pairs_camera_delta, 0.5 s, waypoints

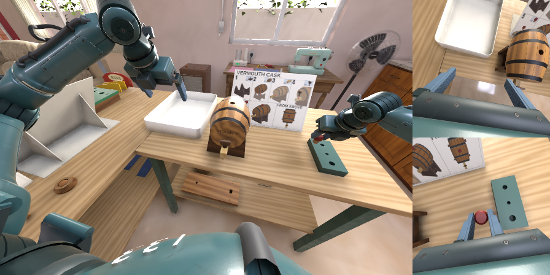R 439 -6 533, 12 32 94, 97 17 -18, 28. L -126 -135 434, 12 34 93, 97 16 -18, 110. Base. Camera 485, 0 -76 -65

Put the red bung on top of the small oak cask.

R: position x=-150 y=-108 z=-13 rotation rx=-0.8 ry=-0.6 rz=-0.1 grip=-28 | L: position x=+0 y=+0 z=+0 | base forward=+0 left=+0 turn_left=+0.0
